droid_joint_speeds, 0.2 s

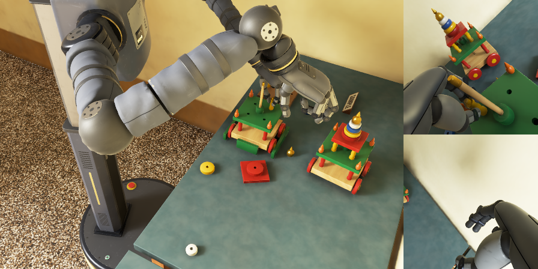R joints 111 66 -84 99 -98 82 -147, 559 -350 536, 0 0 -100, 100 0 0, 48, tips 15 16 124, 23 78 125, 6 79 125, -10 40 66, -21 39 59. L joints 48 47 -76 108 27 -45 45, 528 124 161, 13 -6 -99, -86 48 -14, 5, tips 15 -37 124, 24 -58 125, 6 -56 125, -10 -43 56, -22 -42 51. Torso joints 851. Base. Camera 447 -990 1101, -10 69 -71, 99 15 0

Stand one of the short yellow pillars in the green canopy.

[0.00, 0.00, 0.00, 0.00, 0.00, 0.00, 0.00, 0.50, 0.000, 0.000, 0.000, 0.000, 0.000, 0.000, 0.000, 0.000, 0.000, 0.000, 0.000, 0.000, 0.000, 0.000, 0.000, -0.04, 0.01, 0.00, -0.01, -0.03, 0.03, 0.01, 0.95, 0.000, 0.040, 0.010, 0.005, -0.027, 0.007, 0.000, -0.025, 0.010, 0.000, 0.000, 0.000, 0.000, 0.000, 0.000, 0.000, 0.000, 0.000, 0.00]
